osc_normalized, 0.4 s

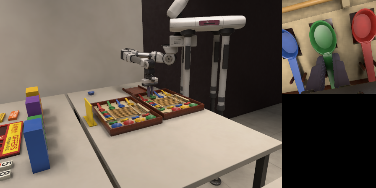R 379 281 38, 0 0 -100, 83 56 0, 14. Base. Camera 238 1712 492, 14 -94 -30, -99 -13 -4

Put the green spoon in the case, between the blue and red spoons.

[0.002, -0.001, -0.045, 0.000, 0.000, 0.000, 0.47, 0.000, 0.000, 0.000]
